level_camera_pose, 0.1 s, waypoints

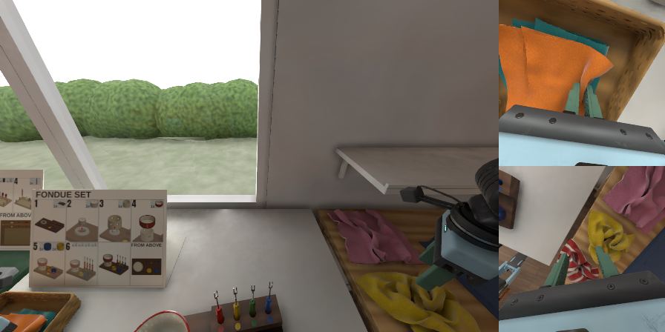R 344 331 186, 0 100 10, 70 -7 71, 50. L -548 554 127, 9 100 -1, 100 -9 -1, 10. Base. Head 0 29. Camera 577, 0 48 88, 100 0 0
R586583297500600510570493571050 L363638282509600499600491499010 B500500500 E500500

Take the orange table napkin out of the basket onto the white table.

L363639282509600499600491499006 E501500
